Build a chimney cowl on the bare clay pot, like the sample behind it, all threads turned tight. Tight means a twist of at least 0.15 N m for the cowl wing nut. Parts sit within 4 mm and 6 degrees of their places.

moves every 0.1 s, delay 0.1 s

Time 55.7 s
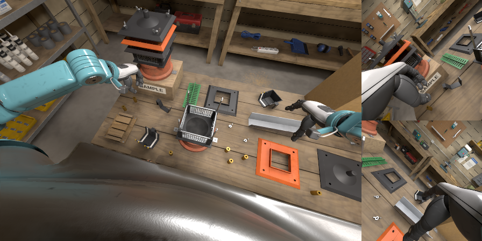C561 R598611308501600507518493598096t515488623i521606624m504606625e632551220 L454611348502600506465507407021t515471625i524435626m507435625e381569284

R500524500e501525501 L500523500e500523502
R500523500e501525501 L500522500e499522502
R500522500e501524501 L500522500e499522502
R500522500e501524501 L500522500e499522502
R500521500e501523501 L500521500e499521502
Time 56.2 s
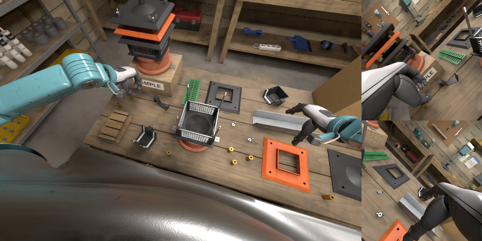C561 R597610304501600507518493598096t515488623i521606624m504606625e632551216 L453611344502600506465507407021t515471625i524435626m507435625e379568281

R500517500e502521500 L500517500e499519503
R500511499e501516500 L500511499e499515502
R500505499e500509499 Le499508501
L499501500
hold
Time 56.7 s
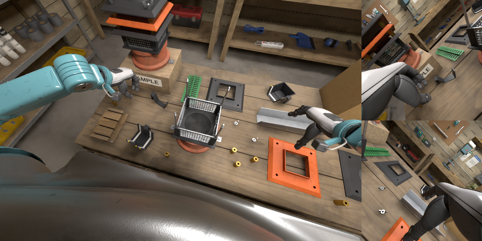C561 R596608300501600507518493598096t515488623i521606624m504606625e631551212 L452608340502600506465507407021t515471625i524435626m507435625e378567279

hold
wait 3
Ri501500500
Ri502500500m501500500
Rm502500500
Ri502500500m502500500
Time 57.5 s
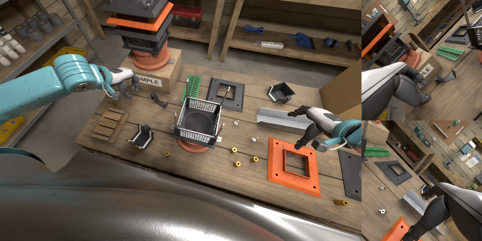C561 R596608300501600507518493598096t515488623i522605624m505606625e631551212 L451608341502600506465507407021t515471625i524435626m507435625e378567279

hold
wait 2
R491505519499502500500t500501500i500497501m500499500
R481508538498503500500t500503501i500496501
R477509548497503500500t500515504i500491503m500491501
R477509547498502500500t500502501i500499500m500497500
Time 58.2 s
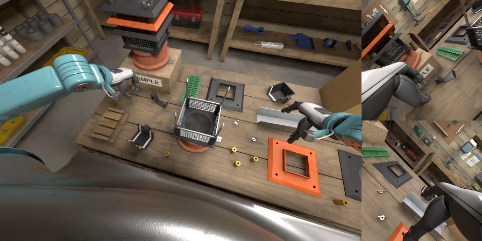C561 R592610308501600505520495598096t515489623i524603625m506606625e629561221 L451608341502600506465507407021t515471625i524435626m507435625e378567279

R478508546498502500500
R478507546498502500500
R478507547499502500500e473513548
R478508547499502500500
R479508547499502500500
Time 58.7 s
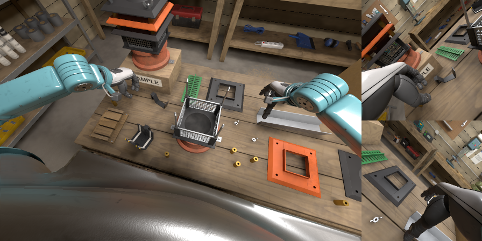C561 R580614332500600500524499597095t515492624i524602625m506603625e616575248 L451608341502600506465507407021t515471625i524435626m507435625e378567279

R478508546500502501500
R476509545500502501500
R474509543
R471509542500501500500
R471510539
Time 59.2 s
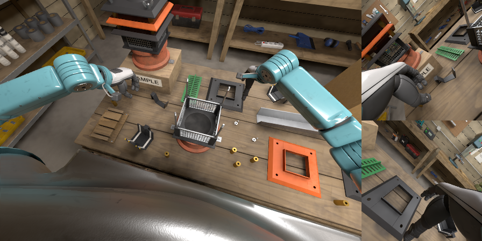C561 R567619356500600498527502596096t515492624i524602625m506603625e597576270 L451608341502600506465507407021t515471625i524435626m507435625e378567279

R479513527
R489514515
R497510506
hold
hold
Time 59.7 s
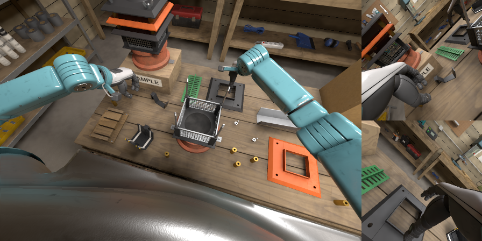C561 R558624369500600498528502596096t515491624i524602625m506603625e582575279 L451608341502600506465507407021t515471625i524435626m507435625e378567279

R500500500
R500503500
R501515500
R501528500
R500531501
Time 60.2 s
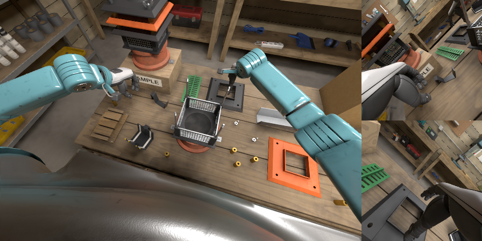C561 R558628369499600498528502596096t515491624i524602625m506603625e582576279 L451608341502600506465507407021t515471625i524435626m507435625e378567279

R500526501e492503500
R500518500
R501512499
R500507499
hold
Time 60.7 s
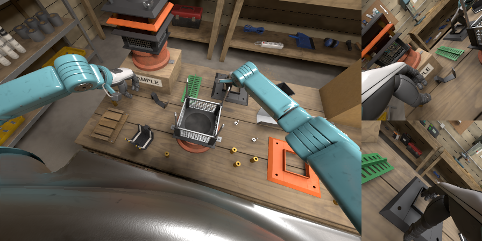C561 R558639369499600498528502596096t515491624i524602625m506603625e578578279 L451609341502600506465507407021t515471625i524435626m507435625e378567279

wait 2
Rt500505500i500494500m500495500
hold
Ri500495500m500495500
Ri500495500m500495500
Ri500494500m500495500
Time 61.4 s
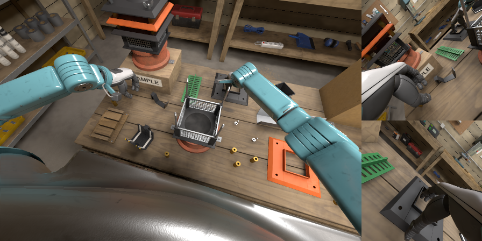C561 R558640369499600498528502596086t515495624i524596625m506598625e578578279 L451609341502600506465507407021t515471625i524435626m507435625e378567279

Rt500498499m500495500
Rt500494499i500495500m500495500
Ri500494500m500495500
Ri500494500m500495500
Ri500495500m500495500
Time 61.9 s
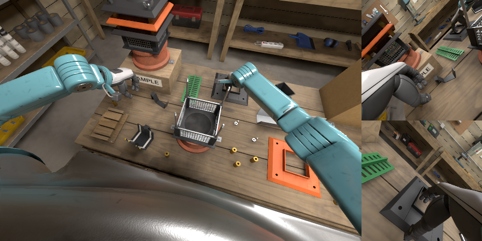C561 R558640369499600498528502596082t515492624i524588625m506591625e578578279 L451609341502600506465507407021t515471625i524435626m507435625e378567279

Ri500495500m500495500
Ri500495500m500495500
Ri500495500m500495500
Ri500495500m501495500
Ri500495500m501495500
